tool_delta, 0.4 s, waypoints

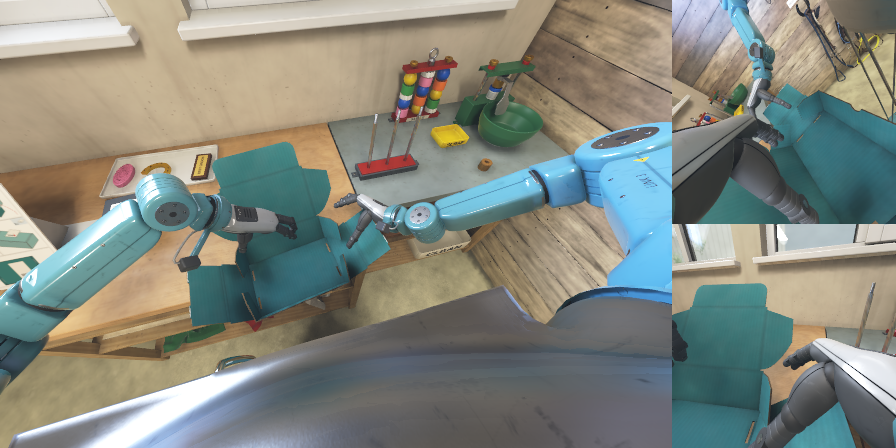R 20 516 339, -69 72 -8, -21 -9 97, 96, tips 15 -22 119, 21 102 125, 4 110 125. L -157 461 250, -5 99 9, -94 -1 -35, 96, tips 15 12 123, 21 -106 124, 4 -106 125. Base. Head -15 57. Camera 608, 0 84 54, 100 0 0

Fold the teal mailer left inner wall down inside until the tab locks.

R521487496507499509500t500499500i500500500m500500500 L507487599500499499500t500500500i500500500m500500500 B500500500
